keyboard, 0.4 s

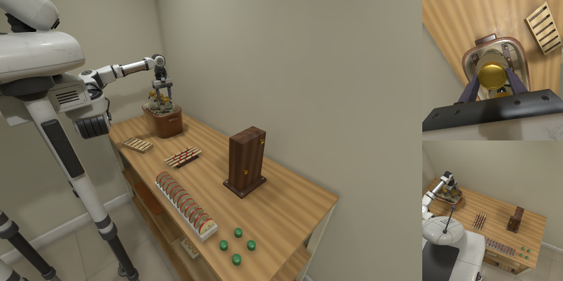R -305 411 1180, 0 100 0, -83 1 -55, 57. Base. Camera 1456, -2 53 85, 100 4 0

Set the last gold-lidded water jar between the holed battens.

> f1 e1 z11
